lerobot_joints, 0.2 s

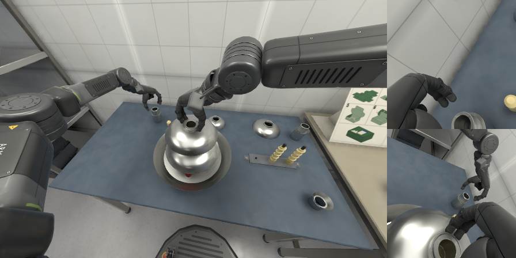R joints 130 20 -105 106 101 -44 29, 434 80 269, 1 2 -100, 50 87 2, 47, tips 15 16 124, 24 79 125, 6 78 125, -10 43 56, -22 42 51. L joints 102 43 -106 52 119 -48 -30, 690 349 120, 0 0 -100, -87 49 0, 63, tips 15 -7 124, 24 -85 126, 6 -86 125, -10 -40 66, -21 -39 59. Torso joints 195. Base. Head 10 39. Camera 151 17 557, 66 13 -74, 17 -98 -2
{"right_j1.pos": 130.3, "right_j2.pos": 19.6, "right_j3.pos": -104.8, "right_j4.pos": 106.5, "right_j5.pos": 100.6, "right_j6.pos": -44.2, "right_j7.pos": 28.8, "right_grip.pos": 49, "right_thumb_x.pos": 14.8, "right_thumb_y.pos": 16.2, "right_thumb_z.pos": 124.4, "right_index_x.pos": 23.7, "right_index_y.pos": 78.9, "right_index_z.pos": 125.2, "right_middle_x.pos": 5.9, "right_middle_y.pos": 78.3, "right_middle_z.pos": 125.2, "right_ring_x.pos": -10.1, "right_ring_y.pos": 43.2, "right_ring_z.pos": 55.8, "right_little_x.pos": -21.7, "right_little_y.pos": 41.5, "right_little_z.pos": 51.2, "left_j1.pos": 102.2, "left_j2.pos": 42.9, "left_j3.pos": -106.0, "left_j4.pos": 51.5, "left_j5.pos": 118.6, "left_j6.pos": -47.8, "left_j7.pos": -30.3, "left_grip.pos": 66, "left_thumb_x.pos": 14.5, "left_thumb_y.pos": -7.5, "left_thumb_z.pos": 124.4, "left_index_x.pos": 23.6, "left_index_y.pos": -85.3, "left_index_z.pos": 125.6, "left_middle_x.pos": 6.4, "left_middle_y.pos": -85.5, "left_middle_z.pos": 125.3, "left_ring_x.pos": -9.9, "left_ring_y.pos": -40.0, "left_ring_z.pos": 65.5, "left_little_x.pos": -21.0, "left_little_y.pos": -38.7, "left_little_z.pos": 59.4, "t1.pos": 194.8, "forward.pos": 0.0, "left.pos": 0.0, "turn_left.pos": 0.0, "pan.pos": 10.0, "tilt.pos": 39.1}

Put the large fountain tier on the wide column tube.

{"right_j1.pos": 130.8, "right_j2.pos": 19.4, "right_j3.pos": -106.3, "right_j4.pos": 107.0, "right_j5.pos": 100.3, "right_j6.pos": -42.6, "right_j7.pos": 29.3, "right_grip.pos": 34, "right_thumb_x.pos": 15.9, "right_thumb_y.pos": 35.9, "right_thumb_z.pos": 121.1, "right_index_x.pos": 22.8, "right_index_y.pos": 69.0, "right_index_z.pos": 124.0, "right_middle_x.pos": 5.5, "right_middle_y.pos": 68.6, "right_middle_z.pos": 122.8, "right_ring_x.pos": -10.2, "right_ring_y.pos": 43.5, "right_ring_z.pos": 55.5, "right_little_x.pos": -21.3, "right_little_y.pos": 41.5, "right_little_z.pos": 51.2, "left_j1.pos": 102.0, "left_j2.pos": 42.8, "left_j3.pos": -106.0, "left_j4.pos": 51.4, "left_j5.pos": 118.7, "left_j6.pos": -47.8, "left_j7.pos": -30.4, "left_grip.pos": 65, "left_thumb_x.pos": 14.5, "left_thumb_y.pos": -7.7, "left_thumb_z.pos": 124.4, "left_index_x.pos": 23.5, "left_index_y.pos": -85.2, "left_index_z.pos": 125.6, "left_middle_x.pos": 6.4, "left_middle_y.pos": -85.6, "left_middle_z.pos": 125.3, "left_ring_x.pos": -9.9, "left_ring_y.pos": -40.0, "left_ring_z.pos": 65.7, "left_little_x.pos": -20.7, "left_little_y.pos": -38.7, "left_little_z.pos": 59.4, "t1.pos": 195.7, "forward.pos": 0.0, "left.pos": 0.0, "turn_left.pos": 0.0, "pan.pos": 10.0, "tilt.pos": 39.1}
